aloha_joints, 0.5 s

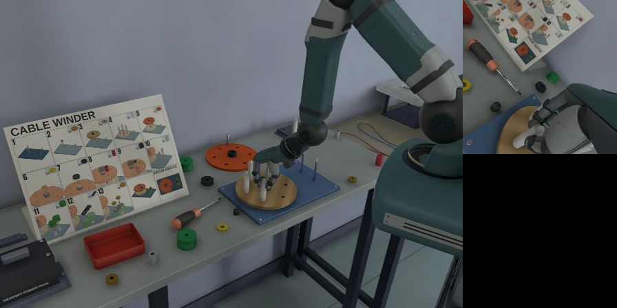R joints 8 43 137 -39 0, 475 -45 88, 3 -1 -100, 99 -14 3, 7, tips 16 34 124, 24 57 125, 6 55 125. Torso joints 792. Base. Camera 41 937 787, 42 -76 -49, -86 -50 3
[0.145, 0.754, 2.386, -0.677, -0.001, 0.07, 0.016, 0.034, 0.124, 0.024, 0.057, 0.125, 0.006, 0.055, 0.125, 0.792, 0.000, 0.000, 0.000]

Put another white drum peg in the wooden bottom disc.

[0.142, 0.782, 2.372, -0.689, 0.001, 0.00, 0.016, 0.052, 0.118, 0.022, 0.046, 0.121, 0.005, 0.046, 0.121, 0.791, 0.000, 0.000, 0.000]
